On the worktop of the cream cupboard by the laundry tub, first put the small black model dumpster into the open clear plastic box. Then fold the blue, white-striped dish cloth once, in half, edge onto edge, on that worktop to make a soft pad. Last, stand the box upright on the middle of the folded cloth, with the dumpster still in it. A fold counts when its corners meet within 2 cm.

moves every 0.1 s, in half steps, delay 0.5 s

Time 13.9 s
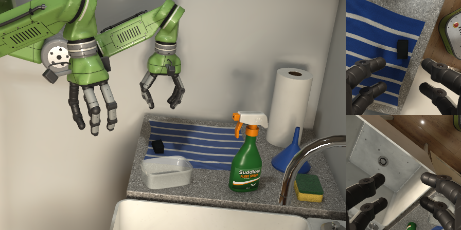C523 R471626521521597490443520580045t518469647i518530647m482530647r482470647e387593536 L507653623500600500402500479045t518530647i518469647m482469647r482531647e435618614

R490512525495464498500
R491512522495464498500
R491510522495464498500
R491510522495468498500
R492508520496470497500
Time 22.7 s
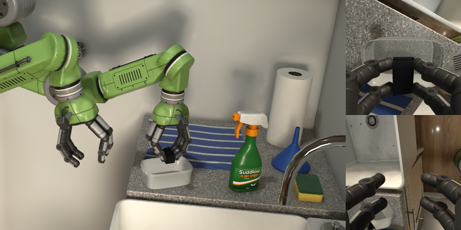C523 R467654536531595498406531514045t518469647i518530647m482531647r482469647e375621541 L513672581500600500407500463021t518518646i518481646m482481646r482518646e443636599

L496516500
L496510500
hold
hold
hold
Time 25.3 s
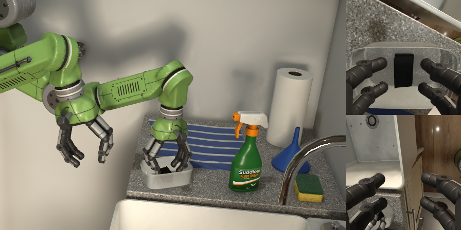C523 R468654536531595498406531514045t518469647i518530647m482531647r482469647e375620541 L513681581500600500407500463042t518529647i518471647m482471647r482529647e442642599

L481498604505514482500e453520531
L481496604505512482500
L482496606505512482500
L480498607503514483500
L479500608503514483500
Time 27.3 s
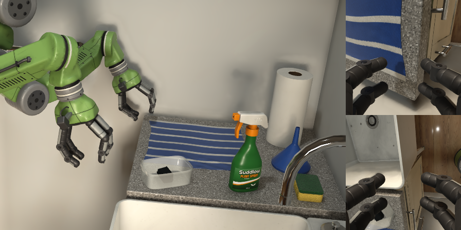C523 R468654536531595498406531514045t518469647i518530647m482531647r482469647e375621540 L494682670552585497415553504042t518529647i518471647m482471647r482529647e412655619

L507522492501480502500t500515500i500484500m500484500r500516500
L509524491503480501500t500517500i500482500m500482500r500518500
L509528491502486499500t500514500i500485500m500485500r500515500
L508530494499492498500
L508530498
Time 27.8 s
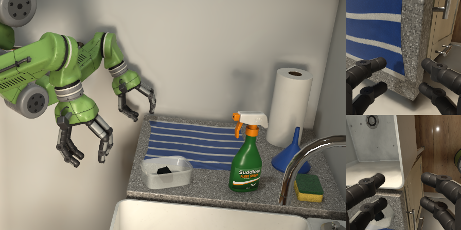C523 R468654536531595498406531514045t518469647i518530647m482531647r482469647e375621540 L494683671553585499415553500047t518532647i518469647m482469647r482531647e411656619

L508530498
L504528500
L500522500
L497510499r500501500
L497502499
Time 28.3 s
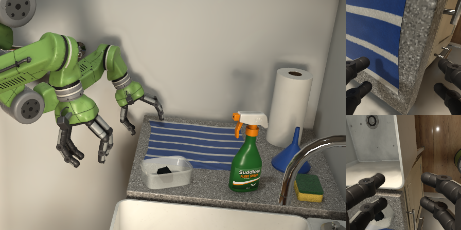C523 R468654536531595498406531514045t518469647i518530647m482530647r482469647e375621540 L497691669552585506416553490088t518553647i518448647m482448647r482552647e409659615

hold
hold
L498504501
L498506501i500501500
hold
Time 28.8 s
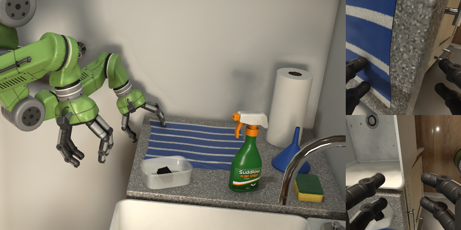C523 R468654536531595498406531514045t518469647i518530647m482531647r482469647e375621540 L498697669553585507416553490091t518553647i518446647m482446647r482553647e410665615

hold
L497502499t500498499i500504500m500504500r500498499
L496502500t500496499i500506500m500506500r500496499
L494500501t500496500r500495500
L492500502i500506500m500506500r500494500
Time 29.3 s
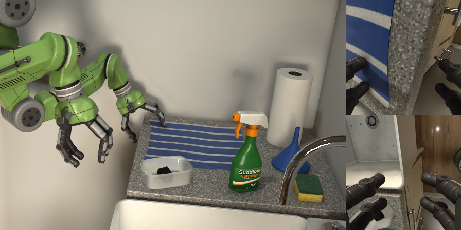C523 R467654536531595498406531514045t518469647i518530647m482530647r482469647e376621540 L498697669553584507416554490092t518553647i518445646m482445646r482553647e410665615

L492498502i500506501m500507501r500494501
L492498502t500499500i500507501r500495500
L492498502t500498500m500507501r500495500
L492498502t500498500i500506500r500495500
L492498502t500497500r500495500
L492498502i500505500m500505500r500495500
L492496502t500497500i500506500m500505500r500495500
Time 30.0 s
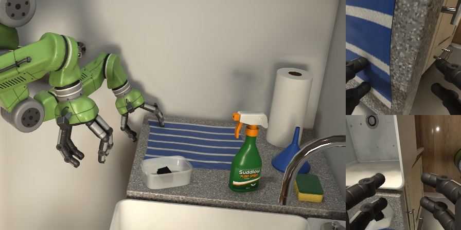C523 R468654536531595498406531514045t518469647i518530647m482530647r482469647e376621540 L497697669553585507416553490085t518549647i518447646m482447646r482547646e409666615

L492496502t500497500m500505500r500495500
L492496502t500497500i500505500m500505500r500495500
L491496500t500496500i500505500m500505500r500495500
L491496500t500495500i500505500m500505500r500495500
L492496502t500495500i500505500m500505500r500495500
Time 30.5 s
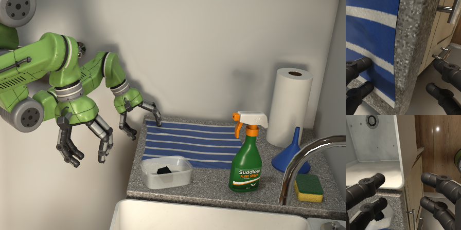C523 R468654536531595498406531514045t518469647i518530647m482530647r482469647e376621540 L496696669553585507416553490077t518546647i518453646m482452647r482539647e409666615

L495496503t500495500i500505500m500505500r500495500
L495494503t500495500i500505500m500505500r500495500
Lt500495500i500505500m500505500r500495500
L496496500t500495500i500505500m500505500r500495500
L496494500t500495500i500505500m500505500r500495500
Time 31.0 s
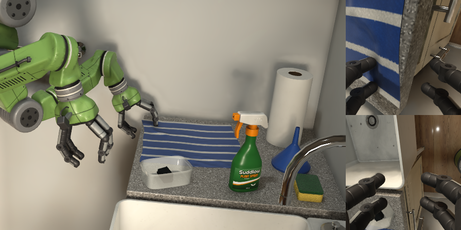C523 R468654536531595498406531514045t518469647i518530647m482531647r482469647e375621540 L494695669553585506416553490068t518541647i518458646m482457647r482533647e408665615

L496494502t500495500i500505500m500505500r500495500
L496494502t500495500i500505500m500505500r500495500
Lt500495500i500505500m500505500r500495500
L496496502t500495500i500505500m500505500r500495500
L495494503t500495500i500505500m500505500r500495500
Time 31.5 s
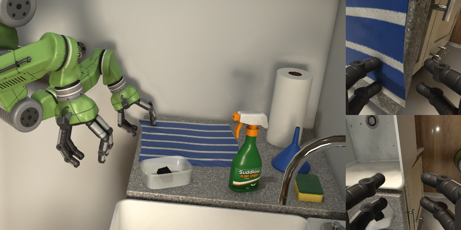C523 R468654536531595498406531514045t518469647i518530647m482530647r482469647e376621540 L493694670552585506416553490053t518533647i518464646m482463647r482525647e408665615

Lt500495500i500505500m500505500r500495500
L494494501t500495500i500505500m500505500r500495500
L494492501t500495500i500505500m500505500r500495500
L494490501t500495500i500505500m500505500r500495500
L492488502t500495500i500505500m500505500r500495500
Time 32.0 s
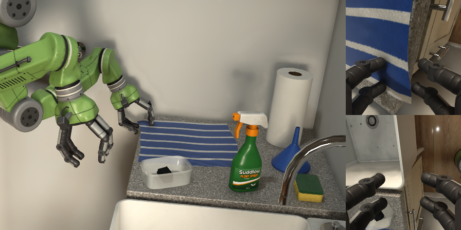C523 R468654536531595498406531514045t518469647i518530647m482530647r482469647e375621540 L493693670552585506416553490038t518525647i518470647m482469647r482518647e408665615

L492488502t500495500i500505500m500505500r500495500
Lt500495500i500505500m500505500r500495500
Lt500495500i500505500m500505500r500494500
Lt500495500i500505500m500505500r500494500
Lt500495500i500505500m500505500r500495500
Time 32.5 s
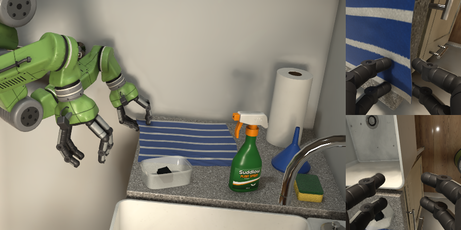C523 R468654536531595498406531514045t518469647i518530647m482530647r482469647e375621540 L492692670552585506416553490025t518518647i518477647m482476647r482512647e408665615

Lt500495500i500505500m500505500
Lt500495500i500505500m500505500
Lt500495500i500505500m500506499
Lt500499500i500506500m500507499
R499500503t500497500i500503500m500503500r500497500 Li500507499m500507499
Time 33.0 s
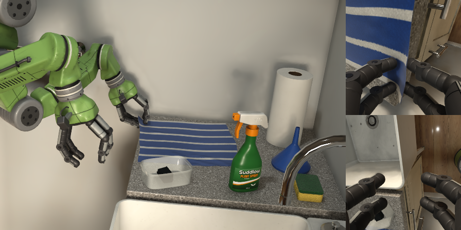C523 R468654536531595498406531514045t518469647i518530647m482531647r482469647e375621540 L491690671552585506416553490008t518509647i518485647m482484647r482503647e408665615

R502504514501496497500t500492500i500508500m500508500r500492500 L500496500498500505500i500508499m500508499
R508508530499490494500t500487500i500513500m500513500r500487500 L503494501499500512500i500508499m500508499
R514514551499486489500t500485500i500516500m500516500r500484500 L507492501498500519500t500493497i500509496m500509496r500491496
R520520570500482487500t500489500 L509490500496500524500t500485493i500517491m500518491r500481490
R525524584501476484500 L513488500497500530500t500488495i500512494m500512494r500486493
R528524591500474482500 L515486499496500533500i500513494m500513494r500486493
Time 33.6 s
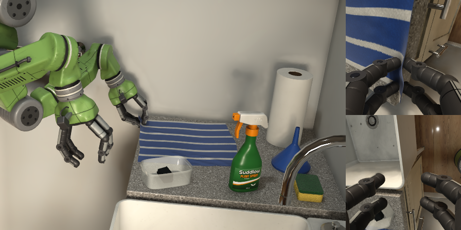C523 R468654536531595498406531514045t518469647i518531647m482531647r482469647e376621541 L491690671552585506416553490001t518506648i518489648m482487648r482503648e408665615

R529526593501474479500 L515484499494500534500t500488494i500515493m500515493r500485492
R531528592501474479500 L518482500496500533500t500487494r500484492
R529532593501474479500 L513486500497500530500t500487493i500516492m500517492r500483491
R526534592502474481500 L511486499497500526500t500486494i500517492m500518492r500481491
R524538591500482487500 L506490499498500519500t500485493i500519491m500519491r500480490
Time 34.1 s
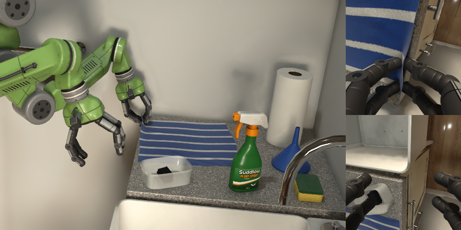C523 R473659552540592504408540500080t518452647i518548647m482548647r482452647e375626545 L493689671535594504407535489000t518507648i518491648m482489648r482504648e418661622

R523542589501492493500 L502492499499500512500m500520491r500480489
R522548587 L497496499499500507500
R523550584
R519548577
R513540565
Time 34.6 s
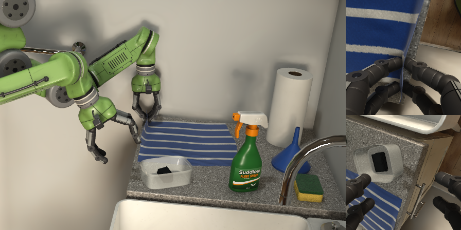C523 R482667578553584515419555478081t518451647i518549647m482549647r482451647e375633552 L497686671506600500401506488000t518506648i518491647m482489648r482504648e433649630

R509528547
R505518529
R502508513
hold
R497498499
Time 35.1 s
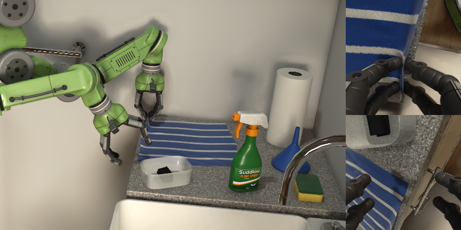C523 R489679599554582517421557476081t518451647i518549647m482549647r482451647e383633563 L497685670500600500401499488000t518506648i518491648m482489648r482504648e436646631

hold
R497500499
R499506498499500498500
R504510498
R504514498
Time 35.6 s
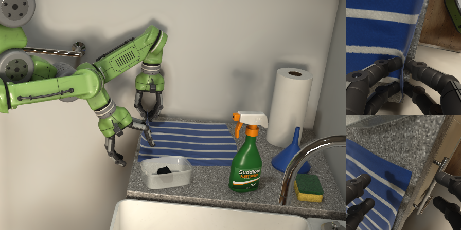C523 R491685608554582517422557476081t518451647i518549647m482549647r482451647e386632567 L497685670500600500401500488000t518506648i518491648m482489648r482504648e436646631

R504518498
R501520497
R499520498
R499522498
R497522499
R496522500
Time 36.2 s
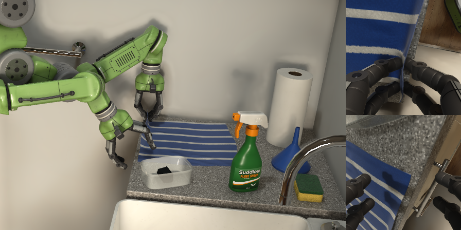C523 R492688608555582517422557476081t518451647i518549647m482549647r482451647e386632567 L497685670500600500401500488000t518506648i518491648m482489648r482504648e436646631

R496518502
R497512499
R497502499
hold
hold
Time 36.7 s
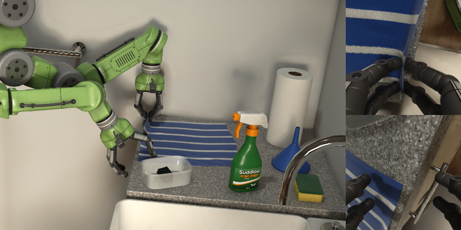C523 R493694608555582517422557476081t518451647i518549647m482549647r482451647e387633567 L497685670500600500401500488000t518506648i518491648m482489648r482504648e436646631

R496500500t500505500i500497500m500497500r500503500
R494500501t500507500i500495500m500495500r500505500
R492500502
R490498503t500505500i500495500m500495500r500505500
R489498501i500495500m500495500r500505500e499494503
R491498500i500495500m500495500r500505500e499494503
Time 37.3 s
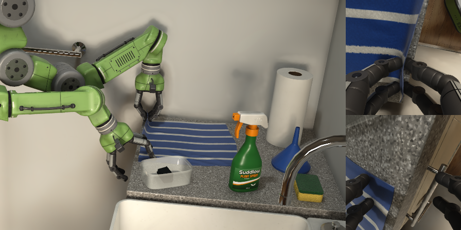C523 R493697608555582517422558476083t518450647i518549647m482549647r482450647e387634567 L497685670500600500401500488000t518506648i518491648m482489648r482504648e436646631

R492498502t500504500i500495500m500495500r500505500e499498503
R492496502t500505500i500495500m500495500r500505500e499500503
R492496502i500495500m500495500r500505500e499498503
R492496502t500505500i500495500m500495500r500505500e499496503 Le503502501
R492496502t500505500i500495500m500495500r500505500
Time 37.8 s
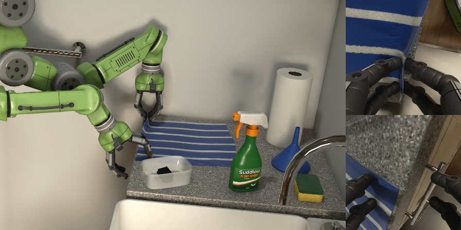C523 R492696608555581517422558476072t518454647i518542647m482542647r482455646e386634567 L497685670500600500401500488000t518506648i518491648m482489648r482504648e436646631

R492496502t500505500i500495500m500495500r500505500
R493494503t500505500i500495500m500495500r500505500
Rt500505500i500495500m500495500r500505500
R495496503t500505500i500495500m500495500r500505500
R494494501t500505500i500495500m500495500r500505500
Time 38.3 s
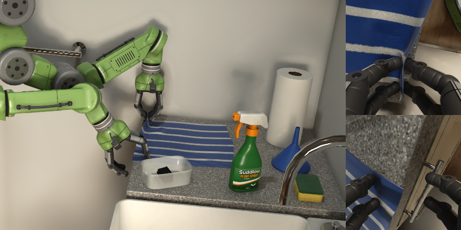C523 R490695609555582517422558476061t518458647i518535647m482535647r482459647e385634567 L497685670500600500401500488000t518506648i518491648m482489648r482504648e436646631

R496494500t500505500i500495500m500495500r500505500
R496494502t500505500i500495500m500495500r500505500
Rt500505500i500495500m500495500r500505500
R496494502t500506500i500495500m500495500r500505500
R496494502t500506500i500495500m500495500r500505500
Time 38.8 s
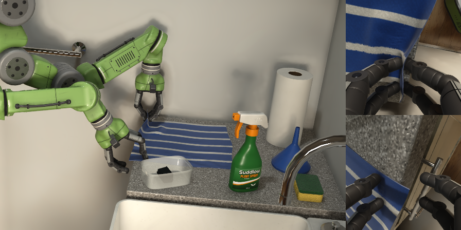C523 R489694609555582517422558476048t518464647i518528647m482528647r482465647e384634567 L497685670500600500401500488000t518506648i518491648m482489648r482504648e436646631

R496496502t500506500i500495500m500495500r500505500
R496496502t500506500i500495500m500495500r500505500
R494494501t500506500i500495500m500495500r500505500
R494492501t500506500i500495500m500495500r500505500
R494490501t500506500i500495500m500495500r500505500
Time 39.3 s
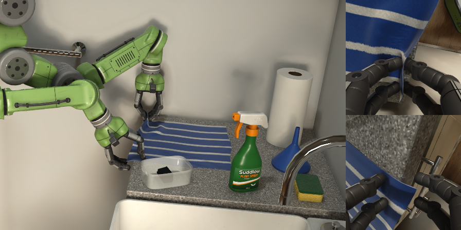C523 R489693610555582517422558476034t518471647i518521647m482521647r482472647e384634567 L497685670500600500401500488000t518506648i518491648m482489648r482504648e436646631

R492488502t500507500i500494500m500494500r500505500
R492488502t500506500i500494500m500494500r500505500
Rt500506500i500494500m500494500r500505500
R498496501t500506500i500494500m500494500r500505500
Rt500506500i500494500m500494500r500505500
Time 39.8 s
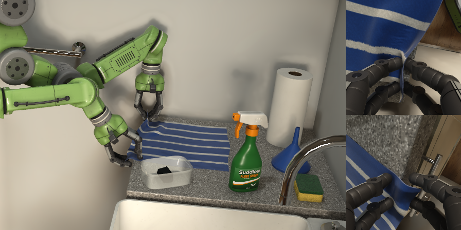C523 R488692610555582517422558476019t518479647i518514647m482514647r482479647e383634567 L497685670500600500401500488000t518506648i518491648m482489648r482504648e436646631

Rt500506500i500494500m500494500r500506500
Rt500508499i500494499r500506500
Rt500505498i500497498m500496499r500507499
R497496499t500504498r500509499 L498496501
R498484501502500499500t500506498i500494498m500495498r500505498 L501484502501500497500
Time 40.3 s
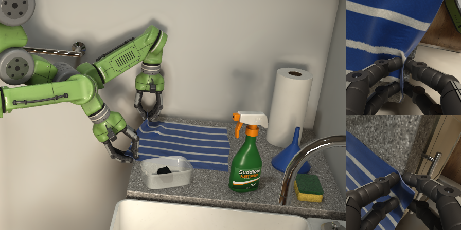C523 R487690611555582517422558476001t518489647i518506647m482506647r482486647e383634567 L497685670500600500401500488000t518506648i518491648m482489648r482504648e436646631

R501466502503500496500t500515494i500481492m500482491r500517492 L501468502
R504444503505498496500t500523488i500469482m500469481r500529483 L502446504502500495500
R504426505508498494500t500529483i500462474m500462473r500537476 L503428505503500492500
R505408506510498493500i500462474m500463474 L500414504504500489500
R503400507511498495500r500536477 L497404504505500487500
R498396505509498496500 L495400503510500480500
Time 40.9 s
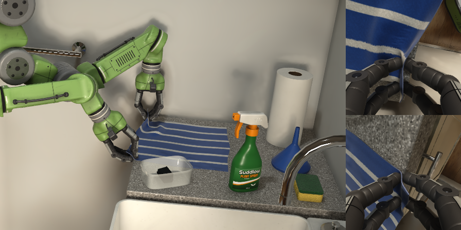C523 R487690611555582517422558476000t518491648i518507648m482505649r482489649e382634567 L497684671500600500401500488000t518506648i518491648m482489648r482504648e436646631

R495396503507496497500 L489400501514500473500
R492398502508496498500 L486402498516500473500t500484492i500521490m500521490r500478488
R489396501508498498500 L487404500517500472500t500481490i500524487m500525487r500475485
R490396498 L488406499518500473500t500479489i500527485m500528485r500472483
R491398500 L488410499519498475500t500481490i500525487m500526487r500474485
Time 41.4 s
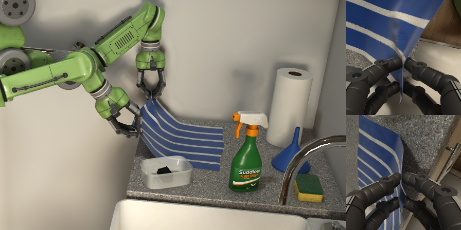C523 R489668613559577524426563479000t518492648i518506648m482504648r482490648e382630566 L499664672509600503401509488000t518506648i518491648m482489648r482504648e435636631

R494406501 L490420498517498476500t500483491i500522489m500522489r500477487
R494422501 L493434499515500480500t500485493i500519491m500520491r500480489
R496442500 L493452499511500486500
R496464500 L495468498507500492500
R496482500 L496484500503500496500
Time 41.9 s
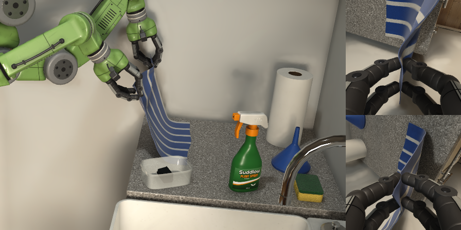C523 R488642613560574530427566482000t518492648i518505648m482504648r482490648e384622566 L497640672532593517406534491000t518506648i518491648m482489648r482504648e430633629

hold
hold
R497498499
hold
hold
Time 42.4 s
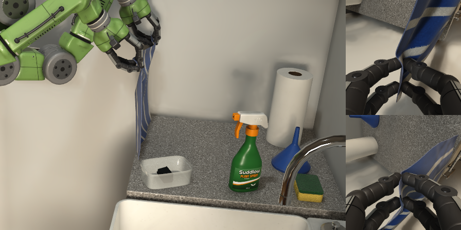C523 R487621613560574530427566482000t519492648i518505647m482504648r482490648e387612567 L496621672548582530414551497000t518506648i518491648m482489648r482504648e430632628

hold
Ri500464476
L497498499
hold
hold
